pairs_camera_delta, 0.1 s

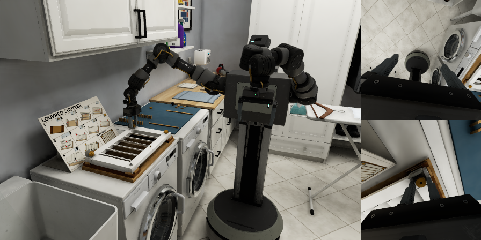R -297 29 1585, 0 93 37, 58 -30 75, 30. L 292 -1 978, 0 93 37, -92 -14 37, 110. Base. Camera 692, 0 -93 -37

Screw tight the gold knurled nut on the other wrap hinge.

R: position x=+1 y=+0 z=+1 rotation rx=-0.5 ry=-29.8 rz=-11.8 | L: position x=+0 y=+0 z=+0 | base forward=+0 left=+0 turn_left=+0.0
